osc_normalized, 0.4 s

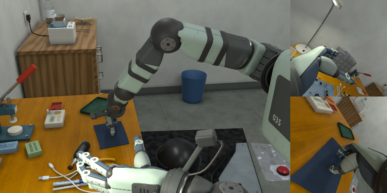R 514 -448 22, 1 -1 -100, 13 -99 1, 39, tips 13 13 105, 18 65 105, 4 65 105, -10 66 102. L 523 110 334, 32 -95 3, -95 -32 4, 81, tips 13 10 103, 18 -89 104, 3 -89 105, -11 -90 102. Camera 527 520 628, -13 -89 -44, -99 14 0

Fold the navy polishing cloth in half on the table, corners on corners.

[0.000, -0.002, -0.037, 0.000, 0.000, 0.000, 0.01, 0.000, 0.000, 0.000, 0.000, 0.000, 0.000, 0.000, 0.000, 0.000, 0.000, 0.000, 0.000, 0.000, 0.000, 0.000, 0.000, 0.000, 0.000, -1.00, 0.000, 0.000, 0.000, 0.000, 0.000, 0.000, 0.000, 0.000, 0.000, 0.000, 0.000, 0.000]
